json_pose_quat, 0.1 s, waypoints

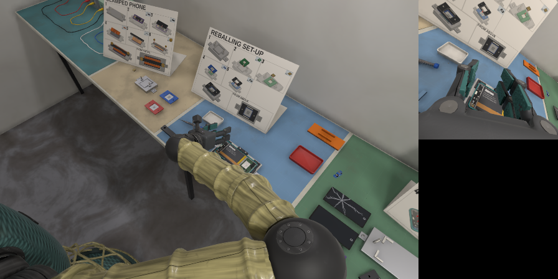R 748 -329 107, 84 -22 -50, -11 -96 24, 49. Base. Camera 218 -550 856, 52 26 -81, 44 -90 -1
{"arm": {"position": [0.748, -0.329, 0.107], "rotation": [0.135, 0.866, 0.011, 0.482], "gripper": 0.049}, "base": [0.000, 0.000, 0.000]}

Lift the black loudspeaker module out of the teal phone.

{"arm": {"position": [0.746, -0.336, 0.097], "rotation": [0.091, 0.837, -0.103, 0.529], "gripper": 0.051}, "base": [0.000, 0.000, 0.001]}
